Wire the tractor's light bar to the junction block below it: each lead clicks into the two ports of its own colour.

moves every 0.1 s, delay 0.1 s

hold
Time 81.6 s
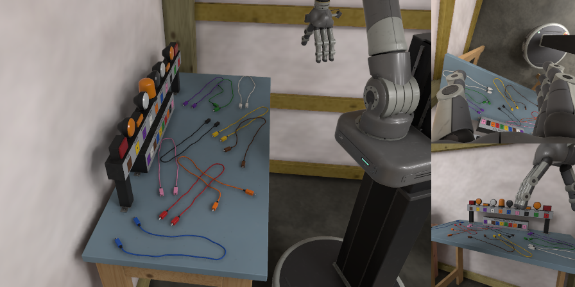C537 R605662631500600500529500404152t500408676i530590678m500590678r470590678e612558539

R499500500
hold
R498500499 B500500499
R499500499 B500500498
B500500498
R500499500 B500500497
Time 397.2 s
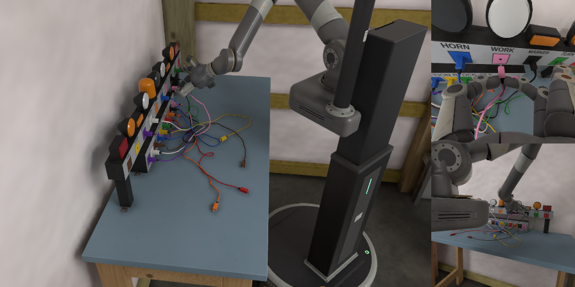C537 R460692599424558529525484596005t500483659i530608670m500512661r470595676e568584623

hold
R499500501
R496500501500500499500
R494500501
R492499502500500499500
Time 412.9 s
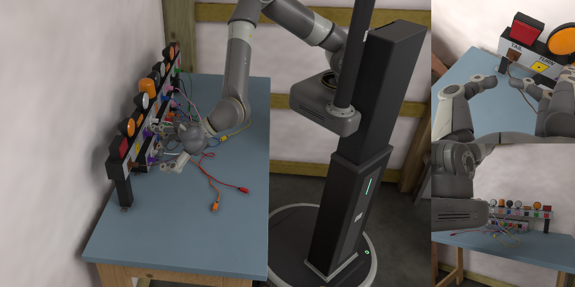C537 R458689472421558481466484593020t500477658i530620661m500521661r470621661e531582556

R520516505500470498500i500505496e501508552
R519518508500470498500r500503497
R521521509501470498500r500503497
R523524509501470499500r500503497
R528529507500471499500r500503497
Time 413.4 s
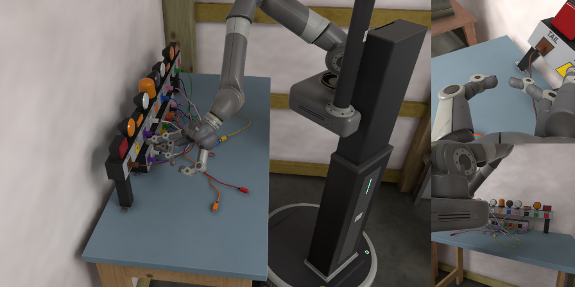C537 R470699474444561444421483559020t500477658i530624657m500521661r470620661e531590582

R532533505500473499500r500503497
R536535501500476499500r500503497
R538535498501478499500
R537533497501481499500
R534530496500484499500r500507493
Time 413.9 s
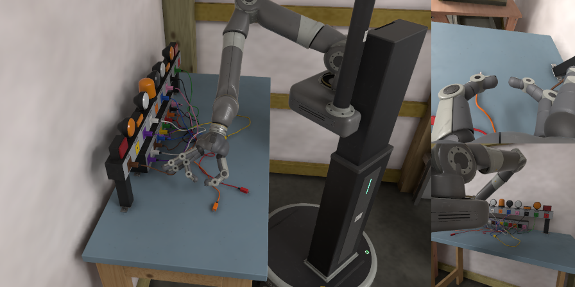C537 R490718474474563427403483520020t500477658i530625657m500521661r470618662e529610597

R526522497500489499500r500508492
R516514498500493499500r500506494
R508506499r500506493
Rr500507493
Rr500507492
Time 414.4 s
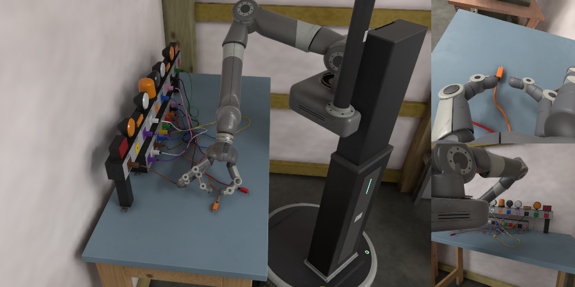C537 R498724474483563424402483508020t500477658i530625657m500521661r470623658e528617600

R500500499r500506492
Rr500505493
R500502499501500499500r500505493
R501506496504501499500r500505492
R500510493506502499500r500506492
